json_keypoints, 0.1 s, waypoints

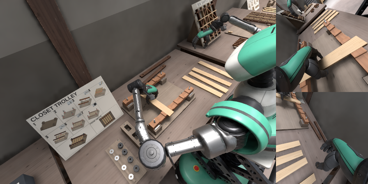R 507 -354 214, 0 1 -100, 82 58 0, 50, tips 15 15 124, 21 79 125, 4 79 125, -13 80 121, -27 81 110. L 499 190 94, 0 0 -100, 1 100 0, 30, tips 15 -16 124, 15 -77 125, 6 -44 73, -10 -41 64, -21 -39 57. Base. Camera 127 580 758, 54 -41 -73, -69 -72 -10
{"right": {"points": [507.1, -354.7, 334.0, 478.5, -373.9, 213.9, 535.5, -333.8, 214.2], "thumb": [15.1, 14.6, 124.4], "index": [20.8, 79.4, 125.3], "middle": [3.9, 79.0, 125.2], "ring": [-13.0, 80.2, 121.2], "little": [-27.2, 81.4, 109.5]}, "left": {"points": [498.5, 190.6, 214.3, 499.3, 215.2, 94.2, 498.7, 165.2, 94.4], "thumb": [15.2, -15.5, 124.3], "index": [15.2, -77.4, 125.5], "middle": [6.3, -43.6, 73.0], "ring": [-9.8, -40.9, 64.0], "little": [-21.2, -38.8, 57.4]}, "base": [0.0, 0.0, 0.000]}

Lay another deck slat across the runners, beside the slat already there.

{"right": {"points": [507.0, -354.7, 334.0, 478.1, -374.1, 213.9, 535.7, -333.6, 214.2], "thumb": [15.1, 14.7, 124.4], "ring": [-13.0, 79.8, 121.7], "little": [-27.2, 81.0, 109.5]}, "left": {"points": [497.7, 189.8, 230.9, 498.3, 214.3, 110.8, 497.8, 164.4, 111.0], "thumb": [15.3, -15.0, 124.3], "index": [15.2, -78.1, 125.5], "middle": [6.3, -43.1, 73.9], "ring": [-9.8, -40.6, 65.5], "little": [-21.1, -39.4, 59.2]}, "base": [-0.1, -0.3, 0.000]}
